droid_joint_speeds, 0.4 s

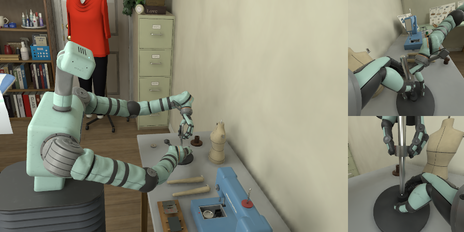R joints 72 10 -64 58 60 -26 68, 585 186 28, -11 71 -70, 96 26 11, 47, tips 13 10 105, 18 69 105, 3 72 105. L joints 67 35 -14 52 131 -122 12, 586 190 133, -47 -28 -84, -51 86 0, 20, tips 13 -22 104, 18 -54 106, 4 -55 105. Torso joints 206. Base. Camera 231 -1056 860, 22 88 -43, 98 -21 6

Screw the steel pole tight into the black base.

[0.00, -0.01, -0.01, -0.02, 0.02, 0.02, -0.03, 0.39, 0.001, -0.003, -0.002, 0.000, 0.000, 0.000, 0.002, -0.005, 0.000, 0.01, -0.01, 0.00, -0.02, -0.01, 0.00, -0.01, 0.68, -0.002, 0.045, 0.012, 0.003, -0.036, 0.010, -0.001, -0.019, 0.004, 0.000, 0.000, 0.000, 0.000]
